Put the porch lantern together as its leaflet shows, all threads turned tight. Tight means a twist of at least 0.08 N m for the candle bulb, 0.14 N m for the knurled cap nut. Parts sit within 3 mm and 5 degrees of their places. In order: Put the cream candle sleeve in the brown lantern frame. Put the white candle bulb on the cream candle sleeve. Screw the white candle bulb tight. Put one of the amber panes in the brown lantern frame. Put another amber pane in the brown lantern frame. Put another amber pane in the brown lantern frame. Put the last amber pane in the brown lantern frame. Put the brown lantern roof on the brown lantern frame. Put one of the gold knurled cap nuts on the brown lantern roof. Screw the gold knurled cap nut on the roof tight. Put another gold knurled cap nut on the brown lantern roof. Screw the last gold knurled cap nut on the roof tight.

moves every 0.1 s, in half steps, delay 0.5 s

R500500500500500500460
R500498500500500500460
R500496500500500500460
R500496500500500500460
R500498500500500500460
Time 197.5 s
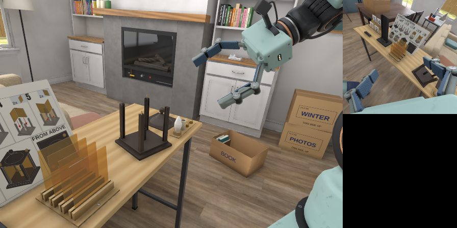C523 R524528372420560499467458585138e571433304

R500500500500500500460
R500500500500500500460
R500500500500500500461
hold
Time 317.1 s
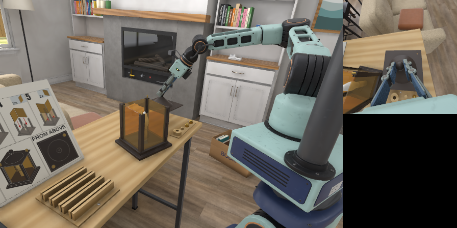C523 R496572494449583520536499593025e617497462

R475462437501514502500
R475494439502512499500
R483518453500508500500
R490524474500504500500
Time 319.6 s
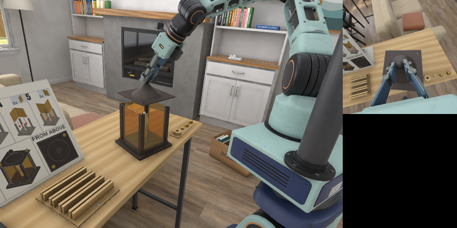C523 R483547445453583529550498586025e598463447

hold
hold
hold
hold
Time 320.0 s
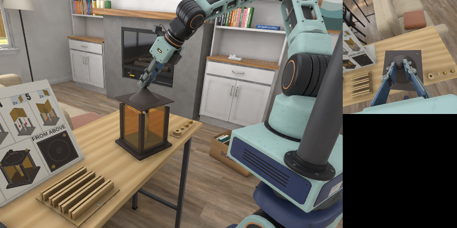C523 R482550441453583529550498586025e594461446

R501500502
R499502503
R499506503
R500508500
R501508497
R501508497
R500510500
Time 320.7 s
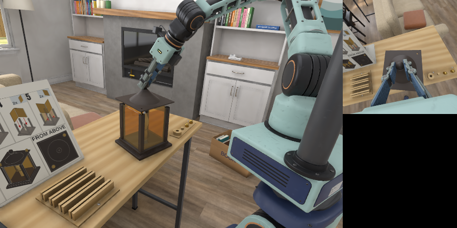C523 R482551441453583529550498586025e594462447

R500510500e500510511
R502508499e500510511
R502508499e500504504
R502510499e499502503
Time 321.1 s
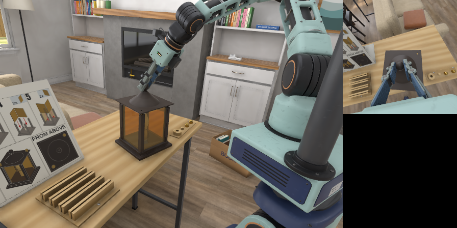C523 R482553441453583529550498586025e593462447

R502512499500500500500e497502503
R500498500500500500500
hold
hold
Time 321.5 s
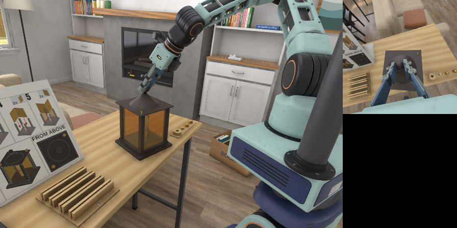C523 R482555441453583529550499586025e593464449

hold
hold
hold
R499498498500500500521
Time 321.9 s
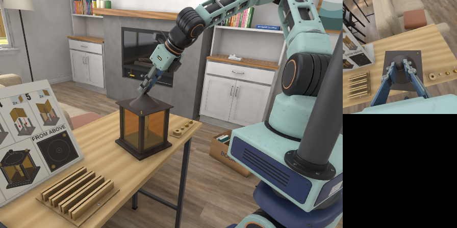C523 R482555441452583529551499586025e593464449

R499500498
hold
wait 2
R503492501
R502474499
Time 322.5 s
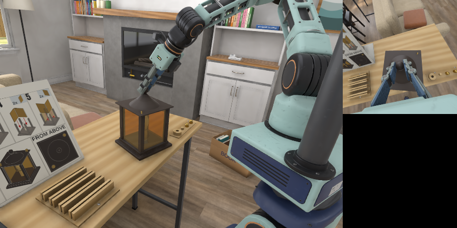C523 R482555441452583529550499586027e592464449

R503456501499498498500
R508446504499494498497e531496493
R526462514499484492500e551516507
R553494521497470486495e568540522
